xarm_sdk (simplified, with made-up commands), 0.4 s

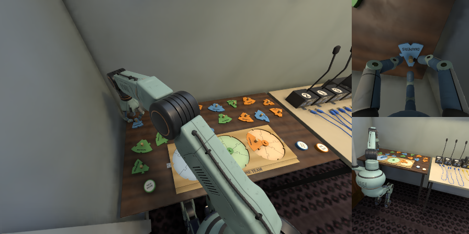R 557 331 839, 0 0 -100, 34 94 0, 38, tips 0 -27 146, 23 14 147, -23 14 146. Base. Head -13 50. Camera 65 193 1367, 63 -14 -76, -22 -98 0
arm.set_servo_cartesian([557.3, 330.8, 839.1, 179.9, 0.0, 160.4])
arm.set_gripper_position(224)
arm.move_thumb(0.0, -26.5, 146.2)
arm.move_index(23.1, 13.6, 146.7)
arm.move_middle(-23.4, 13.6, 146.4)
base.move(0.0, 0.0, 0.0)
head.move(-12.7, 49.5)

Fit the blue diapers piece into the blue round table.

arm.set_servo_cartesian([560.1, 331.8, 823.2, 179.9, 0.0, 160.4])
arm.set_gripper_position(144)
arm.move_thumb(0.0, -19.7, 146.2)
arm.move_index(15.7, 8.8, 146.8)
arm.move_middle(-17.0, 10.3, 146.5)
